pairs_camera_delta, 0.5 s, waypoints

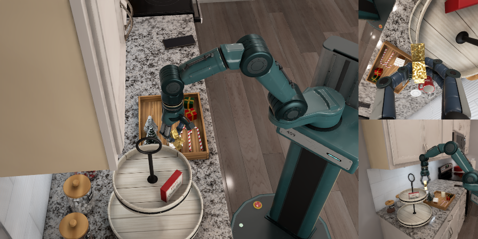R -16 48 1277, 3 69 73, -73 51 -46, 15, tips 0 -14 122, 10 15 123, -10 15 123. Camera 1280, -1 -68 -74

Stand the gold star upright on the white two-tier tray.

position x=-2 y=+15 z=-11 rotation rx=+0.0 ry=-1.3 rz=-1.5 grip=-15 thumb thumb_x=+0 thumb_y=+15 thumb_z=-7 index index_x=+0 index_y=-12 index_z=-5 middle middle_x=+0 middle_y=-12 middle_z=-5
